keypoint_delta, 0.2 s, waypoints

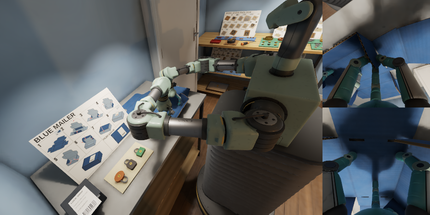R -21 660 790, 1 100 -1, 52 -1 -85, 101, tips 0 -58 147, 50 29 147, -53 27 147. L -64 622 630, -6 100 3, -48 0 -88, 0, tips 0 7 145, 4 -5 145, -5 -6 145. Base. Camera 677, -9 65 76, 99 13 0

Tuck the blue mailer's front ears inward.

R502514499501500497497502505t500501500i497497502m499505500 L479524513493501460529501527t500473480i469520469m531521469 B500500500
